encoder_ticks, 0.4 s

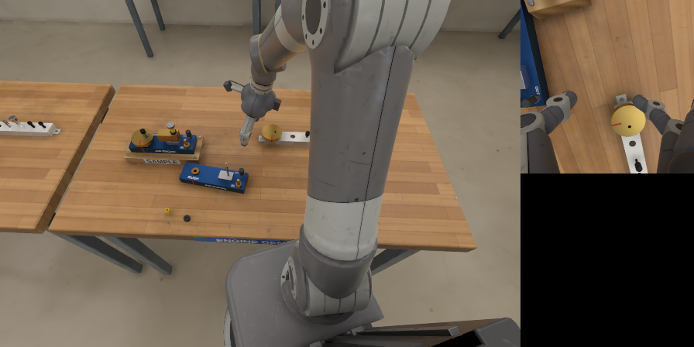R joints 11 19 7 115 -2 48 11, 567 4 93, 12 15 -98, 81 -58 1, 84, tips 0 -58 176, 30 125 157, 0 50 178, -30 125 156. Torso joints 745. Base. Camera 7 137 720, 51 -15 -85, -28 -96 0
2169,2260,2128,3352,2026,2590,2179,84,0,-58,176,30,125,157,0,50,178,-30,125,156,745,0,0,2048

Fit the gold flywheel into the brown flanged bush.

2239,2278,2128,3327,2030,2617,2045,77,0,-54,176,30,125,157,0,52,178,-30,125,156,745,0,0,2048
